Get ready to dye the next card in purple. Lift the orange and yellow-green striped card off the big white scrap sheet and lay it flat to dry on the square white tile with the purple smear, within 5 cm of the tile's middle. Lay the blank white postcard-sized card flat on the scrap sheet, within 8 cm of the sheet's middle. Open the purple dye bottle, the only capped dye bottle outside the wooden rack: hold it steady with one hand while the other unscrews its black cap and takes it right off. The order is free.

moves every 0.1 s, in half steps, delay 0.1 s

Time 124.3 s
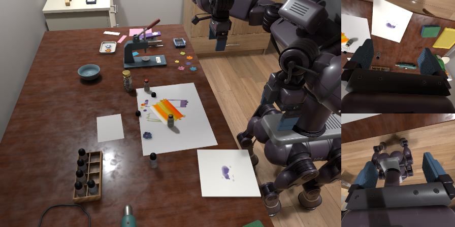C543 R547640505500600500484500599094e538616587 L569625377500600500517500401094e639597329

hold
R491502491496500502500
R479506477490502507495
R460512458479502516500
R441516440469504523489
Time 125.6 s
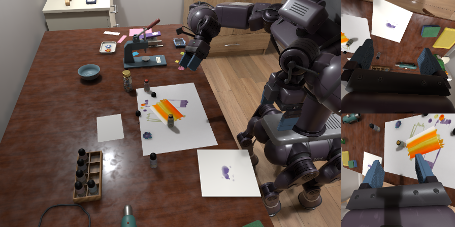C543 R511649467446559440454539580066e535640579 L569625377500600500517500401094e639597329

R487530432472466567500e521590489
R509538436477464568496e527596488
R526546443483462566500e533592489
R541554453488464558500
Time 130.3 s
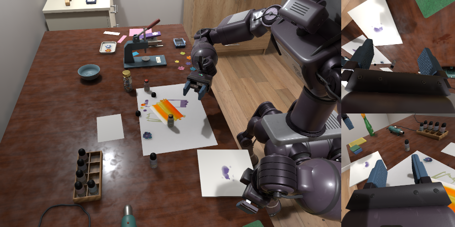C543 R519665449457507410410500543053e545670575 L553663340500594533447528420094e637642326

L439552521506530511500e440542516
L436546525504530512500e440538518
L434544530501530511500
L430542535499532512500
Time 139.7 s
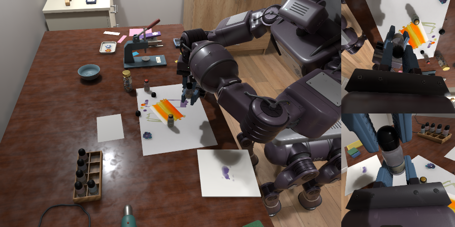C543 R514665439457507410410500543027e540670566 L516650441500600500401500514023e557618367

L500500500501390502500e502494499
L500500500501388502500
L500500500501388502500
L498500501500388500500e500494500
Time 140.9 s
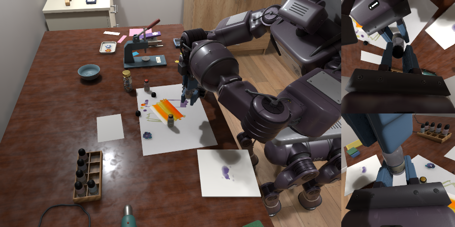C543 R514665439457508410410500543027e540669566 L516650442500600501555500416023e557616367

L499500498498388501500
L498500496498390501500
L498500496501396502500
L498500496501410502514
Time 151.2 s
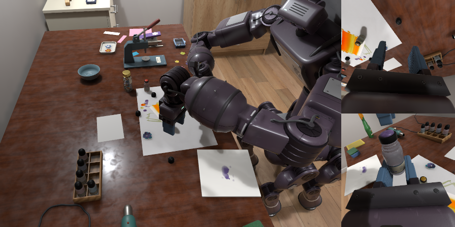C543 R514665439457507410410500543027e540670566 L501655395500600500443500418048e574617349

L527432572500556500500
L529462589499552498500
L532488599499546498500
L533496605500542500500e465498537
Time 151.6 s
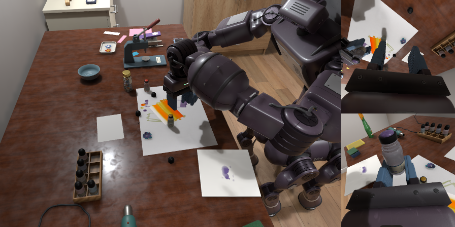C543 R514665439457507410410500543027e541670566 L506643410501600500417501445048e570612353

L535500606500540500500e464498539
L534504604500540500500e461500546
L533514600500538500500e462508547
L529524589500534500500e465512545
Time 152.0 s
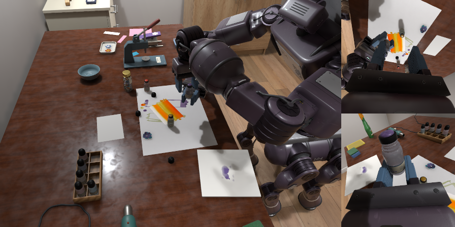C543 R514665439457507410410500543027e541670566 L512643431500600500405500470048e563612361

L519542558500522500500
L508562528500510500500
L500566504
L498552501500500500472
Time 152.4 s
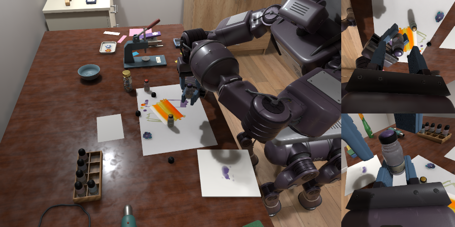C543 R514665439457507410410500543027e541670566 L516652441500600500401500483048e558616367

L500526500
hold
L500502500
hold
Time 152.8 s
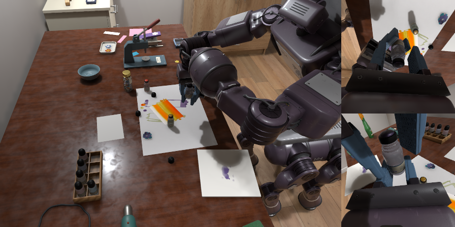C543 R514665439457507410410500543027e541670566 L516657441500600500401500484043e558619367

hold
hold
hold
R500500500500500500523 L500500500500500500491
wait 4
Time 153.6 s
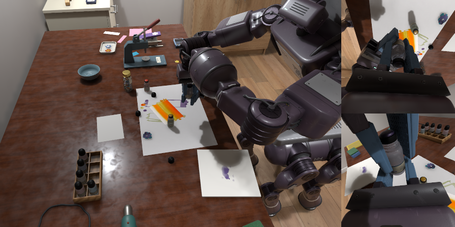C543 R514665439457507410410500543027e541670566 L516657441500600500401500483027e558619367

hold
hold
hold
R508496519 L498480496
R519492540 L493464488
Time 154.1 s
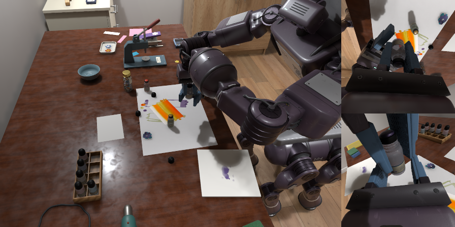C543 R514665439457507410410500543050e541670567 L516657441500600500401500483027e557619367

R531486567500498500500 L479468464
R539482574501492502500 L462494436
R538482559507474510500 L448518414
R536482533512454519500 L443524410e525504466
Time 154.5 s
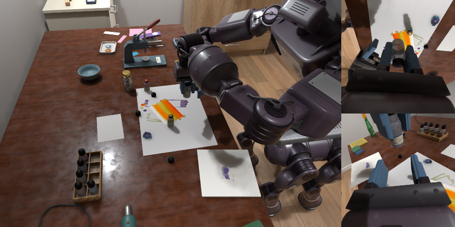C543 R521662452460507409408499540050e544663581 L510653432500600500401500483027e561618362

R528480510512442523500 L443526408501500502500e523502470
R523484497511438526500 L444526407
R516488492510438528500 L442530406
R512490493510440531503 L442530406500500500500
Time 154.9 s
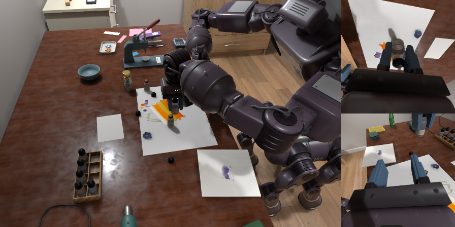C543 R526659454496512401402482502050e537638584 L499659414500600500401500484027e565619357

R510490497508444537500e471414466 L443530410
R503494501507450544504e478438466 L447538413
R492502502506458551500 L451558424
R487504505505464556503 L458576438
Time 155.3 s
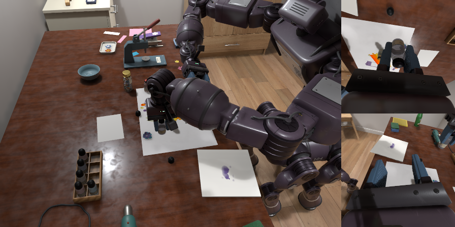C543 R528657454525519405413461469054e533626579 L490665398500600500401500484027e565622357

R481506508505470561500 L473594462
R478506509503474562503 L486602482e497542508
R473508510503474562500 L496600497e497540508
R473508510502472560503 L498586501e499536507
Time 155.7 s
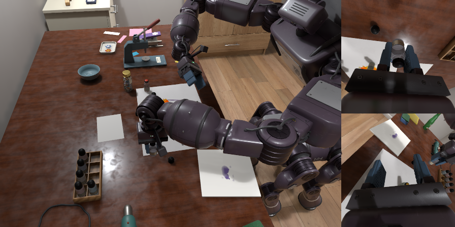C543 R524659455535537414449431449060e530617574 L484685388500600499401500484027e564631359

R473508510502468560500 L498568501e497532508
R474508511503466557500 L499550503502500499519e499524507
R474508511502464555500 L500524500
R475508509502462555505
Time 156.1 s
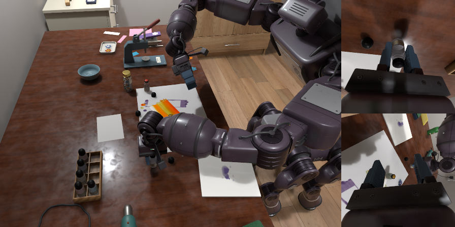C543 R518660457535553423493419441063e529613571 L484698388501600500401501484027e564636360

R475510509503460553500 L500502500
R472508510503460553503
R473506512502458551500
R474508511503456548503
